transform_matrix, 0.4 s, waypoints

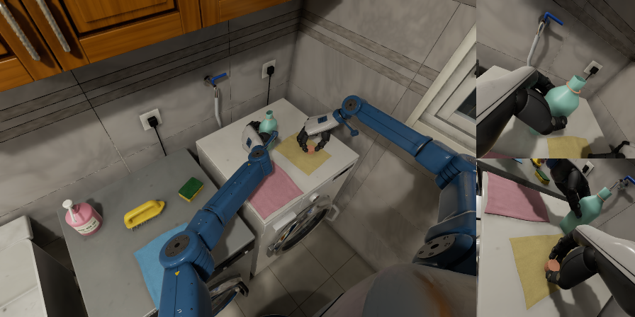R 650 -646 34, -1 0 -100, 68 74 0, 30, tips 22 39 177, 34 89 178, 9 92 178, -14 58 81, -30 58 74. L 805 -493 115, 23 -87 -44, -97 -25 0, 55, tips 22 -28 176, 29 -104 178, 6 -105 178, -18 -103 173, -39 -102 155. Camera 210 100 949, 51 -36 -78, -59 -81 0
right matrix: -0.736 0.677 -0.007 0.650 0.677 0.736 0.003 -0.646 0.007 -0.003 -1.000 0.034; gripper: 0.030; thumb: 0.022 0.039 0.177; index: 0.034 0.089 0.178; middle: 0.009 0.092 0.178; ring: -0.014 0.058 0.081; little: -0.030 0.058 0.074
left matrix: 0.107 -0.968 0.228 0.805 -0.423 -0.251 -0.871 -0.493 0.900 -0.003 -0.436 0.115; gripper: 0.055; thumb: 0.022 -0.028 0.176; index: 0.029 -0.104 0.178; middle: 0.006 -0.105 0.178; ring: -0.018 -0.103 0.173; little: -0.039 -0.102 0.155

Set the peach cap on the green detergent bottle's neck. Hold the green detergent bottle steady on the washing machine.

right matrix: -0.736 0.677 -0.007 0.650 0.677 0.736 0.003 -0.646 0.008 -0.003 -1.000 0.040; gripper: 0.015; thumb: 0.023 0.062 0.171; index: 0.032 0.079 0.175; middle: 0.009 0.080 0.174; ring: -0.014 0.060 0.079; little: -0.030 0.059 0.072
left matrix: 0.107 -0.968 0.227 0.805 -0.423 -0.251 -0.871 -0.493 0.900 -0.003 -0.436 0.115; gripper: 0.041; thumb: 0.024 -0.059 0.169; index: 0.029 -0.087 0.175; middle: 0.006 -0.095 0.176; ring: -0.017 -0.100 0.172; little: -0.039 -0.101 0.155
